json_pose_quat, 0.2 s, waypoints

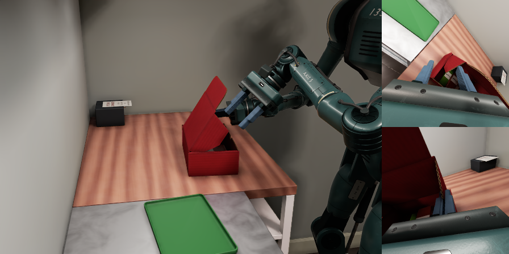R 549 -131 114, 99 0 -13, -1 -100 -4, 2. L 491 111 187, 69 7 -72, 47 -80 38, 56. Base. Camera 655 1067 508, -4 -94 -34, -100 4 0
{"right": {"position": [0.549, -0.131, 0.114], "rotation": [0.012, -0.753, 0.015, -0.658], "gripper": 0.002}, "left": {"position": [0.491, 0.111, 0.187], "rotation": [0.087, 0.875, 0.307, 0.364], "gripper": 0.056}, "base": [0.000, 0.000, 0.000]}

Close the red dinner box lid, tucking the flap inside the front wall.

{"right": {"rotation": [0.011, -0.756, 0.017, -0.655], "gripper": 0.003}, "left": {"position": [0.540, 0.121, 0.232], "rotation": [0.113, 0.765, 0.606, 0.186]}}
